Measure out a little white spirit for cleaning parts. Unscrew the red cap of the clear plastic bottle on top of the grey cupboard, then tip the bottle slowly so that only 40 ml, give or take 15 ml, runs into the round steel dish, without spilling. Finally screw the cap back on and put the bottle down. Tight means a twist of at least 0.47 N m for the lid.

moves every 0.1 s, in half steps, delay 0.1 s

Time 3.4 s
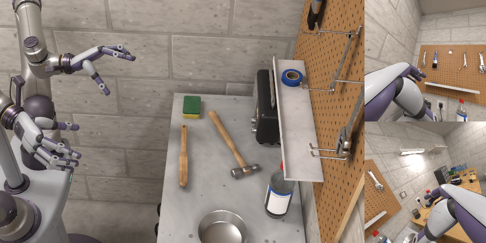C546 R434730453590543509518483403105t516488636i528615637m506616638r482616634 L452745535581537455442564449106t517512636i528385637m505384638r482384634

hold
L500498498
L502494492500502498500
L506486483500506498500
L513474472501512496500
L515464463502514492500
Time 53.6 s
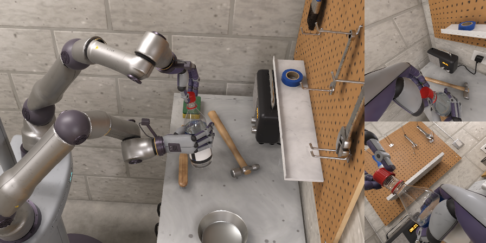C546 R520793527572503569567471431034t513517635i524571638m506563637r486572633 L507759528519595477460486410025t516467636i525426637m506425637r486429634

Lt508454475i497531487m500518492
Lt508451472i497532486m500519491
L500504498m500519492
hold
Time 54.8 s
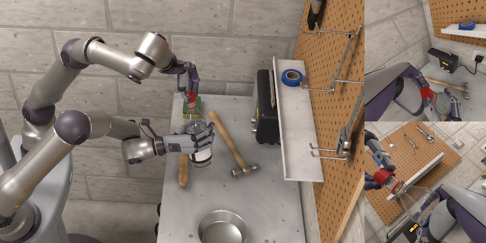C546 R520793527572503569567471431034t513517635i524571638m506563637r486572633 L507760528519596477460486410024t516466636i525426637m505425637r486429634

hold
L500506498
hold
L500502498
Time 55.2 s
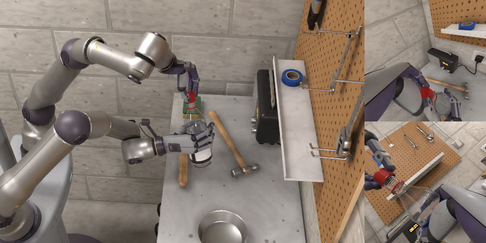C546 R520793527572503569567471431034t513517635i524571638m506563637r486572633 L507760528519595477460486410024t516466636i525426637m505425637r486429634

L500502500
hold
L500500498
L502500499
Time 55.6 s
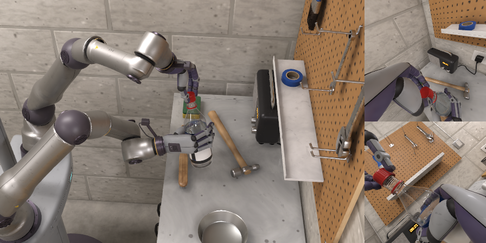C546 R520793527572503569567471431034t513517635i524571638m505563637r486572633 L507760528519595477460486410024t516466636i525426637m505425637r486429634

L502500499
L500498498
L499500498
L499504498
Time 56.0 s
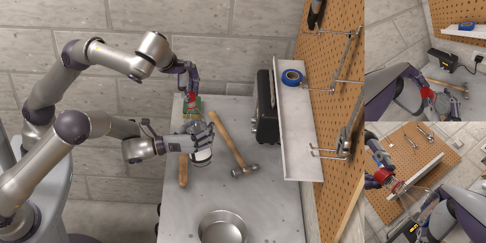C546 R520792527572503569567471431034t514517635i524571638m506563637r486572633 L507759527519595477460486410024t516466636i525426637m506425637r486429634

L500506498t507456477i498530488m500517493
Lt508452473i497533486m500519492
hold
L500502500
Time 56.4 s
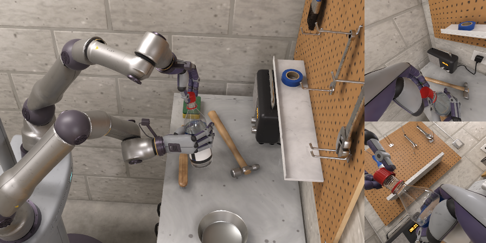C546 R520793527572503569567471431034t513517635i524571638m505563637r486572633 L507759527519595477460486410024t516466636i525426637m506425637r486429634

L496500499
L496502499
L498502501
L499500504
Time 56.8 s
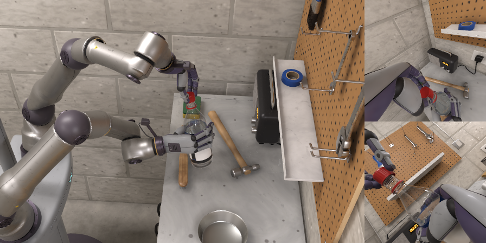C546 R520793527572502569567471431034t513517635i524571638m505563637r486572633 L506759527519595477460486410024t516466636i525426638m505425637r486429634

L500502502
L500504498
L500504498t507457478i498529488m500517493
L500504498t507461481i498527490m500516493
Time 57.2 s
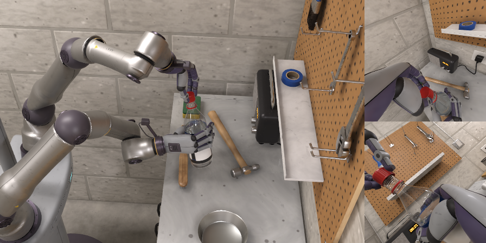C546 R520793527572503569567471431034t513517635i524571638m505563637r486572633 L506759528519595477460486410024t516466636i525426638m506425637r486429634

L502506499t508456477i498530488m500517493
L500506498t508452473i497533486m500519492
L500502500
L500500502
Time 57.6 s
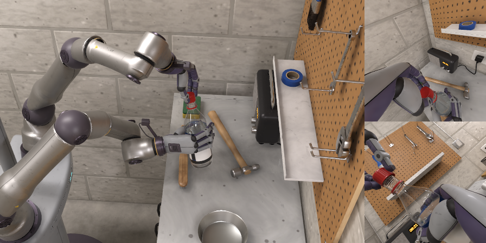C546 R520793527572503569567471431034t513517635i524571638m505563637r486572633 L506760528519595477460486410024t517466636i525426638m505425637r486429634

L502504500
L502506499
hold
L500506498
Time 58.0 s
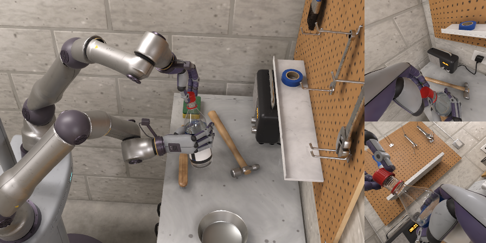C546 R520793527572503569567471431034t513517635i524571638m506563637r486572633 L507760528519595477460486410024t517466636i525426638m506425637r486429634

hold
L502504500
L502502500
Rt507523497i499484495m500496498 L502504499
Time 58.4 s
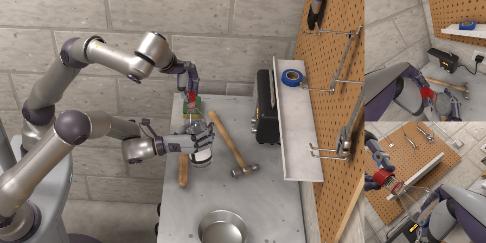C546 R520793527572503569567471431034t513517635i524571638m505563637r486572633 L507760528519595477460486410024t517466636i525426638m506425637r486429634

hold
L500506498
L500508498
L502506499
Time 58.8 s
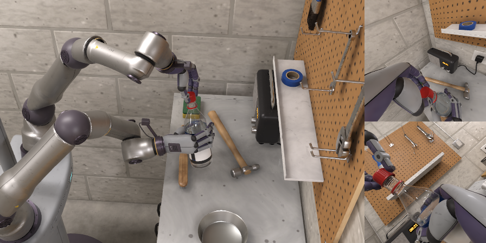C546 R520793527572503569567471431033t513517635i524571637m505563637r486572633 L507760528519595477460486410024t517466636i525426638m506425637r486429634

L502502499
hold
L500504498
L500506498
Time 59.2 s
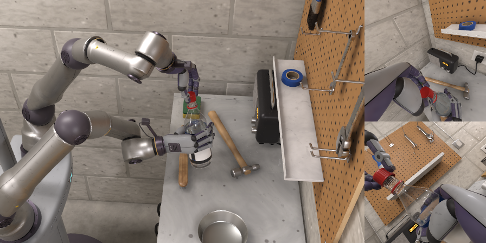C546 R520793527572503569567471431033t513517635i524571637m506563637r486572633 L507760528519595477460486410024t517466636i525426638m506425637r486429634

hold
hold
L503502497
L505500495
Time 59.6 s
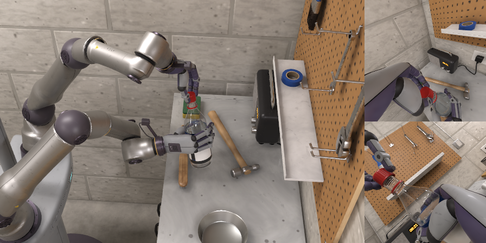C546 R520793527572503569567471431033t513517635i524571637m505563637r486572633 L507760528519595477460486410024t517466636i525426638m505425637r486429634

L503502497
L499500496
hold
Rt504522498 L500502498
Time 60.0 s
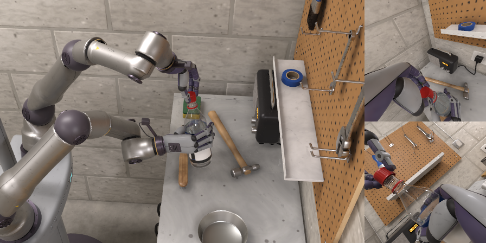C546 R520792527572503569567471431033t515517635i524571637m505563637r486572633 L507759527519595477460486410024t517466636i525426638m505425637r486429634

L498500500
L499500498
L499500498
L496500499t506456477i498530488m500517493
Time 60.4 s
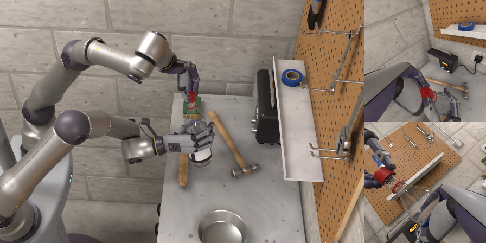C546 R520792527572503569567471431034t514517636i524571637m506563637r486572633 L507759527519595477460486410024t517466636i525426638m506425637r486429634

L496502501t507452473i497533486m500519492
L500504500t507455475i497531487m500518492
L502504499t506461481i498527490m500516494
hold
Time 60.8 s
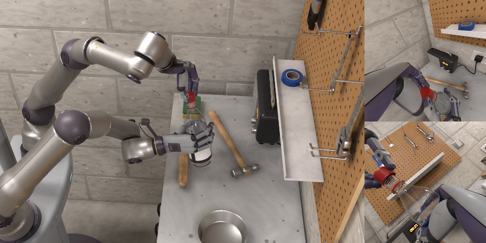C546 R520793527572503569567471431034t514517636i524571637m505563637r486572633 L506759527519595477460486410025t517466636i525426638m506425637r486429634

Rt503523497 L500504498t506456477i498530488m500517493
Lt507452473i497533486m500519492
L500506500
L500504498
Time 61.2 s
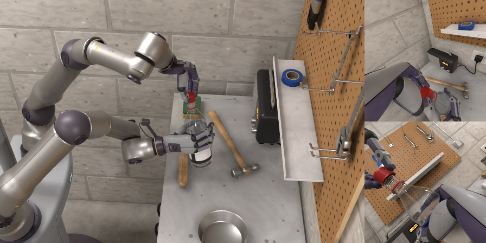C546 R520793527572503569567471431033t513517635i524571637m505563637r486572633 L506759527519595477460486410024t516466636i525426638m506424637r486429634

L498500500
L498502500
L500504500
L500506498
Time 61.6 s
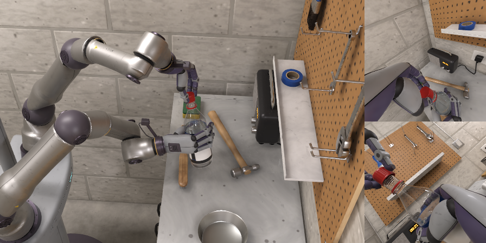C546 R520793527572502569567471431033t513517635i524571637m505563637r486572633 L506759527519595477460486410024t516466636i525426638m506424637r486429634

L500506498
L502506499
L500504498
L498504500
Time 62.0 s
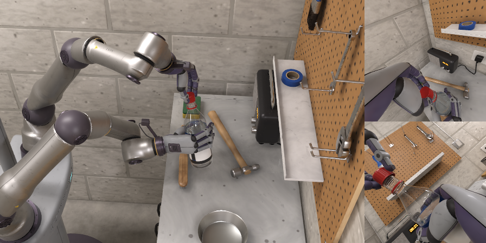C546 R520793527572502569567471431033t513517635i524571637m505563637r486572633 L506760527519595477460486409024t516466636i525426638m505424637r486429634

hold
hold
L500506498
L500508498
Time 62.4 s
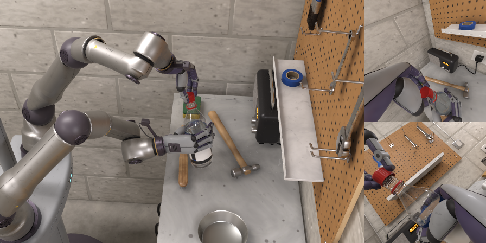C546 R520793527572502569567471431033t512517635i524571637m506563637r486572633 L506760528519595477460486410024t516466636i525426638m505424637r486429634

Rt506523498
L502504500
L500502500
L498504500
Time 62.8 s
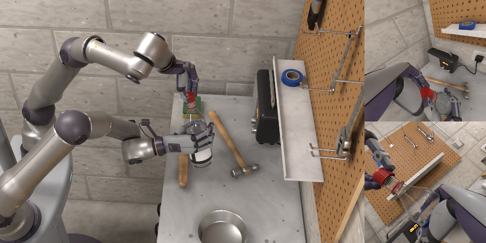C546 R520793527572502569567470431034t512517635i524571637m506563637r486572633 L506760528519595477460486410024t516466636i525426638m506425637r486429634

L499506498
L500508498
hold
L502506499
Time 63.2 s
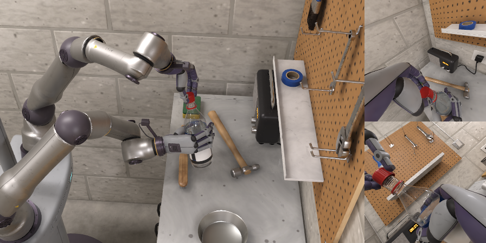C546 R520793527572502569566470431034t512517635i524570637m506563637r486572633 L506760528519595477460486410024t516466636i525426638m506425637r486429634

Rt507523497 L501504502
L500504502
hold
L500506498
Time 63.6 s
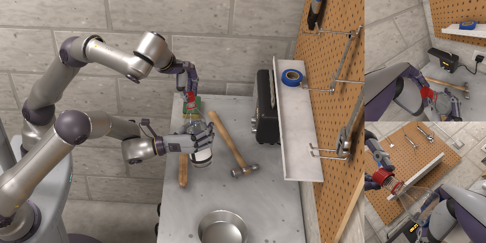C546 R520793527572502569566470431033t512517635i524570637m506563637r486572633 L506760528519595477460486410024t516466636i525426638m505425637r486429634

hold
hold
L502504500
L503502503
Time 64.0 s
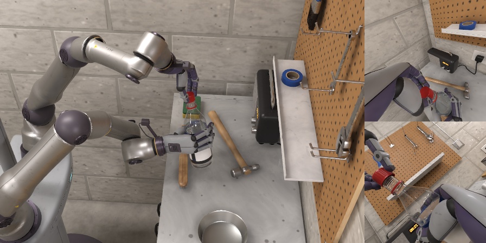C546 R520793527572502569566470431033t512517635i524570637m506563637r486572633 L506760528519595477460486410024t516466636i525426638m506425637r486429634

L503504503
L503502503
L504500501
hold
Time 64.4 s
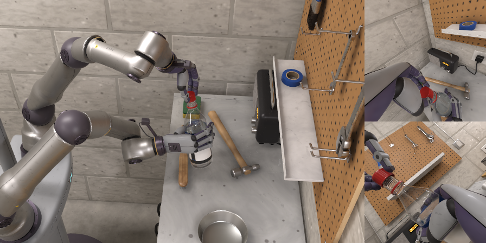C546 R520793527572503569566470431033t513517635i524571637m505563637r486572633 L507760528519595477460486410024t516466636i525426638m506425637r486429634

L502498500t508455476i497531487m500518492
Lt507461481i498527489m500516493
L500500500t506466485i498524491m500514494
L500504498
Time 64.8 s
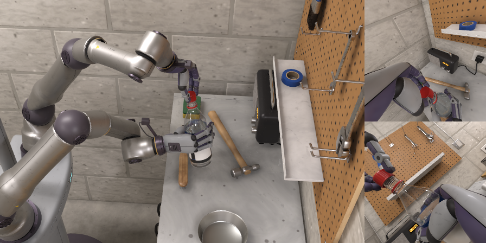C546 R520792527572503569567471431033t514517635i524571637m506563637r486572633 L507760528518595477460486410025t517466636i525425638m505425637r486429634

L500506498
L500506498
L500506498
L502506499498500501500
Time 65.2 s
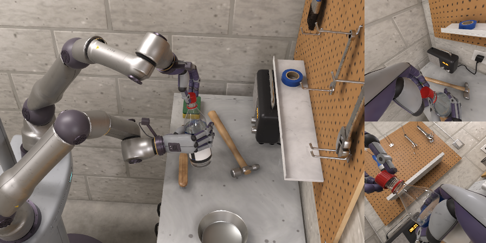C546 R520792527572503569567471431033t514517635i524571637m505563637r486572633 L507761528519595477460486410025t517467636i525425638m505425637r486429634

L502506500
L500506500498502501500
L500506498498502501500
L502506499498500501500
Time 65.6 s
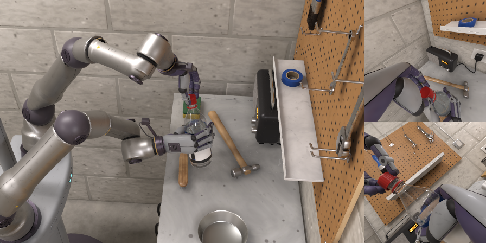C546 R520793527572503569567471431033t514517635i524571637m506563637r486572633 L507762528517595475459484410025t517467636i525425638m505425637r486429634

L502506499498500501500
L500506500498500501500
L500508498497500503500
L500508498t504463483i498525490m500514494
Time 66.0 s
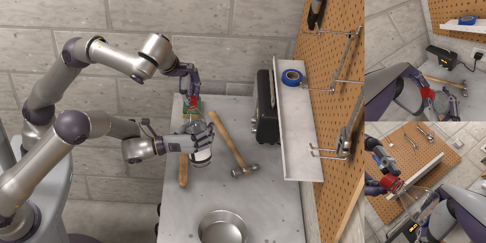C546 R520793527572503569567471431033t514517635i524571637m505563637r486572633 L508763528517595473459482410025t517467636i525426638m506425637r486429634

L502508499t505458479i498528489m500516494
Lt506453475i497531487m500517493
L501508496t507451472i497533486m500518492
hold
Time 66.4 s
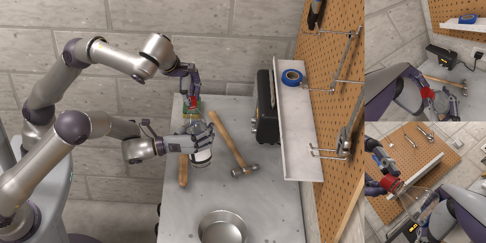C546 R520793527572503569567471431033t513517635i524571637m506563637r486572633 L508764528516595473460481411025t517466636i525426637m505425637r486429634

L500506498
hold
hold
R500498500 L500500500500500500500
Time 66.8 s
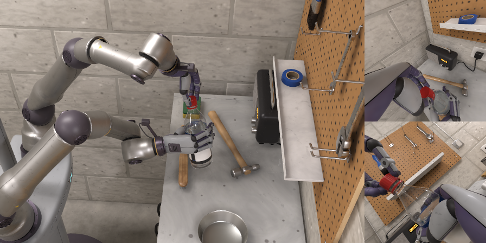C546 R520793527572503569567471431033t513517635i524571637m505563637r486572633 L508763527516595473460481410024t517466636i525426637m506425637r486429634

hold
hold
hold
hold
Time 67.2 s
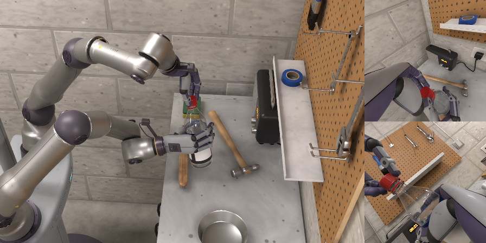C546 R520793527572503569566471431033t513517635i524571637m505563637r486572633 L508763528516595473460481410024t517466636i525426637m506425637r486429634

L500502500500508498500
L498502500504528493500
Rt504522498 L498502500508550485500
L496502501511572480500
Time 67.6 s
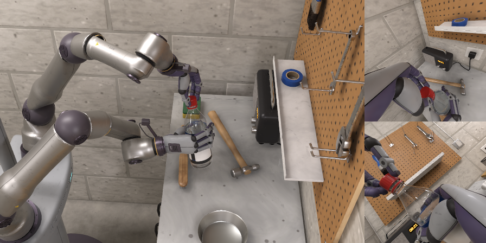C546 R520793527572503569567471431033t514517635i524571637m505563637r486572633 L508763528516595473447485416024t517466636i525426637m505425637r486429634

L496504501512588476500
L496502501513592474500
L494502501513594474500
L493502502513594474500
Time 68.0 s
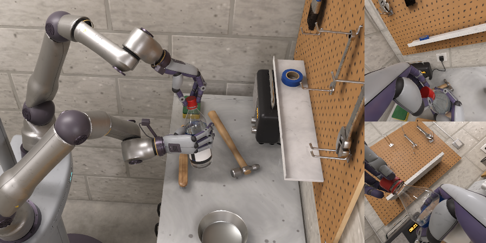C546 R520793527572503569567471431034t513517635i524571637m505563637r486572633 L507763528516595473407505465024t517466636i525426637m506425637r486429634

L497502503513592474500
L499500504508584477500
L500498502500576484500
L498498500502580482500
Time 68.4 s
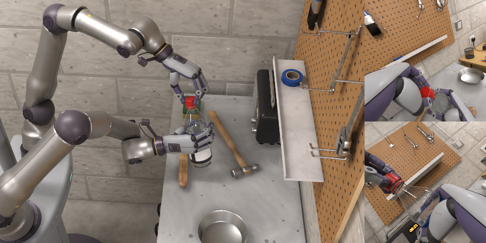C546 R520793527572503569566470431034t513517635i524570637m506563637r486572633 L507764528514595471407523529024t517466636i525426638m505425637r486429634

L500500502518598469500
L503500503524606461500
L506500501519604465500t506453473
L504500501513594474500
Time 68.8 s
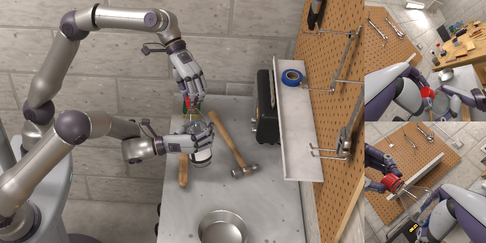C546 R520793527573503569566471431034t513517635i524571637m506563637r486572633 L507764529516595474456531584024t517466636i525425638m506425637r486429634

L504500501511576480500
L502500500508556485500
L500500500504530493500
hold
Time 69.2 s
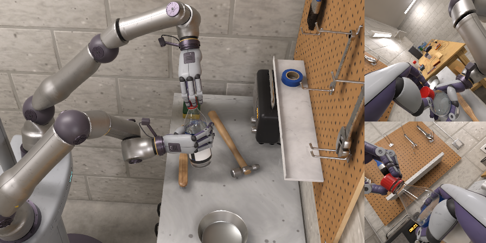C546 R520793527573503569567471431034t514517636i524571637m505563637r486572633 L508764529516595473506526596024t516466635i525425638m506424637r486429634

Lt506455476i497531487m500518493
Lt505461481i498528489m500516494
Lt503474490i499519494m500511496
Lt501492498i500506499m500503499
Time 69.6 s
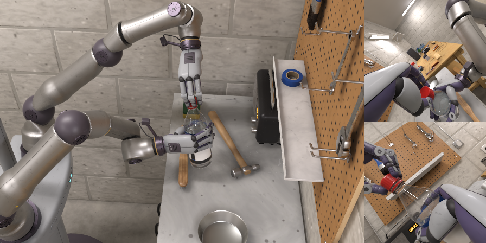C546 R520793527572503569567471431034t514517635i524571637m506563637r486572633 L508764529516595473508526596025t516466636i525425638m505424637r486429634

Lt500501500i500499500m500499500r500499500
Li500499500m500499500r500498500
Lt500501500i500498500m500498500r500497500
Lt500501500i500498500m500498500r500497500
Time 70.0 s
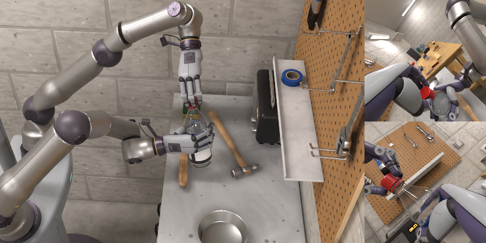C546 R520793527572503569567471431034t514517635i524571637m506563637r486572633 L507764529516595473508526596029t516469636i525423638m506422638r486428634

Lt500507500i501494500m500494500r499492500
Lt500512500i501493500m500493500r499491500
Lt500510500i500496500m500496500
Lt500504501i500501500m500500501r500497500
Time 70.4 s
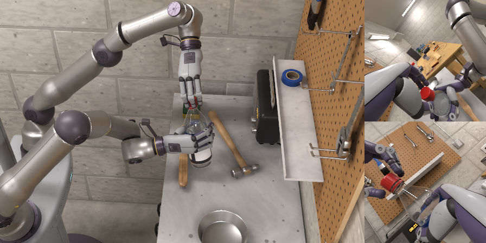C546 R520793527572503569567471431034t514517635i524571637m505563637r486572633 L507764529516595473508526596044t516477636i525417638m505416638r486419634

L500500500500498502500m500503500
Rm500497499 L498500500497482505500
L498500500494466509500
L494498501492448515500
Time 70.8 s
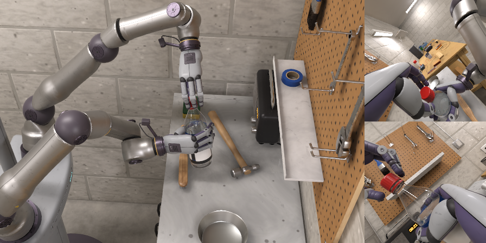C546 R520793527572503569567471431034t513517635i524571637m505563637r486572633 L507764529515595473498528596044t516479637i525419638m505418638r485417634

L496502499489432520500
L494500501489424520500
L496500499489420520500
L496498499489422520500
